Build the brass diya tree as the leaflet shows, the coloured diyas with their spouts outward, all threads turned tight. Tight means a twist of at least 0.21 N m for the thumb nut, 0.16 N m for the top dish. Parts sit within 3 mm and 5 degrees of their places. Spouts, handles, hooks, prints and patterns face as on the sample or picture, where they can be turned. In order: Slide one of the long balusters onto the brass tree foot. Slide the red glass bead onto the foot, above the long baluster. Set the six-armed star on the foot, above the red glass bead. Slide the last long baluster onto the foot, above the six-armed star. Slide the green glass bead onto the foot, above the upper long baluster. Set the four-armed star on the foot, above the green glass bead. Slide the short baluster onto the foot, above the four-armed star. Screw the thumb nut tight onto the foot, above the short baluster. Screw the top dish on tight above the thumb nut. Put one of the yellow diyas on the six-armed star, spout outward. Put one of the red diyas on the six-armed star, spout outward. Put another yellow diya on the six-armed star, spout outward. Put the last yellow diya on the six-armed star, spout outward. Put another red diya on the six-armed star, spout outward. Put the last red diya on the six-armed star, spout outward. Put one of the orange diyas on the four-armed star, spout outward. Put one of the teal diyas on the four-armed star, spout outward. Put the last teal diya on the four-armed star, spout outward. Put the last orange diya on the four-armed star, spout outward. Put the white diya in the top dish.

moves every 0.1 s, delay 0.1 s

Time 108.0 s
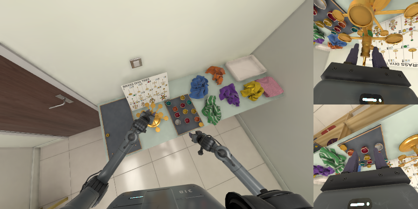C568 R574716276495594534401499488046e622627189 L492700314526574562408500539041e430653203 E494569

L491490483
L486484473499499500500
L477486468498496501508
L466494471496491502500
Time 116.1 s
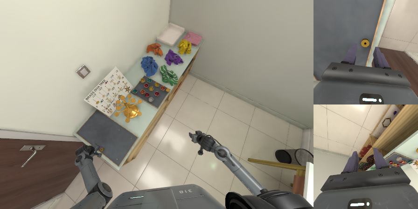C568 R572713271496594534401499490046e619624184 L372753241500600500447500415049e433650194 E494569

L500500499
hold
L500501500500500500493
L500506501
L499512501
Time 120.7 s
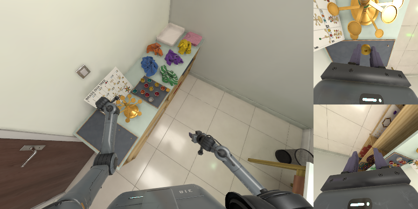C568 R572713271496594534401499490046e619624184 L418705313500600500575500433029e437645231 E494569

L520479532500482500500
L521478531500483500500
L519480529500484500500
L516484526500486500500
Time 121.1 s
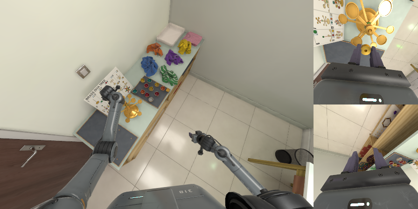C568 R572713271496594534401499490046e619624184 L427694329500600500591500459029e439636249 E494569

L511494517500491500500
L505504508501495500500
L502507502
hold
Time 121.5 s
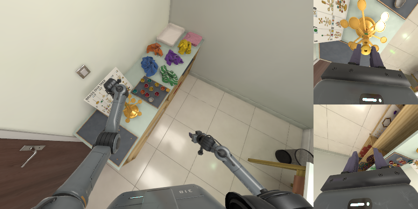C568 R572713271496594534401499490046e619624184 L431693335500600500596500471029e443632254 E494569

L500500501500500500500
hold
L500500500
hold
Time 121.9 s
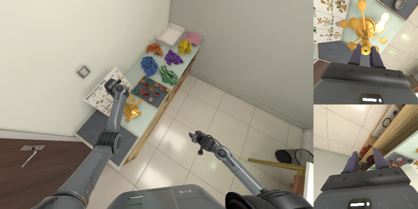C568 R572713271496594534401499490046e619624184 L432693335500600500596500471029e444632254 E494569

hold
L500502500
L500504500
L500506500
L500506500
L500505501
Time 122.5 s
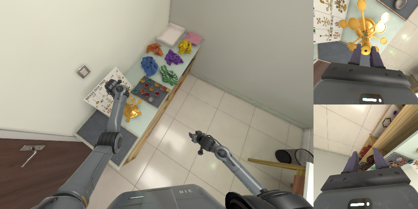C568 R572713271496594534401499490046e619624184 L432695335500600500596500471029e445632254 E494569

L500505500
hold
hold
hold
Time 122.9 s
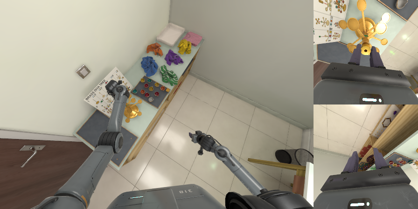C568 R572713271496594534401499490046e619624184 L432697336500600501596500471029e446632254 E494569

L500502500
L500505500
L500507500
L500507499
L500506500
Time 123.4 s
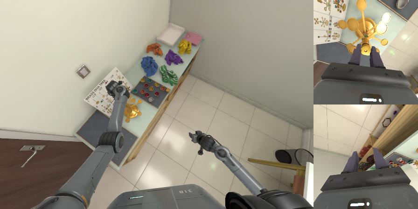C568 R572713271496594534401499490046e619624184 L432699336500600501596500471029e447632254 E494569

L500506500
hold
hold
L500502499500521500500e494507492
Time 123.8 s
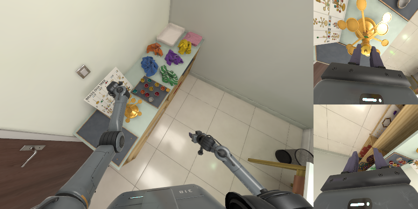C568 R572713271496594534401499490046e619624184 L432700336500600500596500471029e447631254 E494569

L500502499500543500500
L500502499500551500500
L500502499500552500500
L500502499500552501500
